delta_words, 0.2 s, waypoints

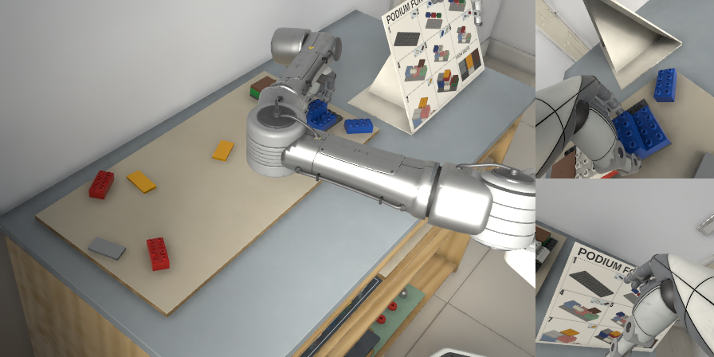R 491 681 1389, 0 100 0, -54 0 84, 104, tips 9 -10 133, 25 112 135, 7 113 135, -11 113 131. L 198 927 1311, 1 100 0, -65 0 -76, 41, tips 12 -10 134, 16 -85 135, 7 -49 68, -12 -47 60. Base. Camera 979, 6 66 75, 100 -9 0

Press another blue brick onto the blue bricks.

R right 0 L up 4 tipaway 0t500501500i500500500m500501500r500501500
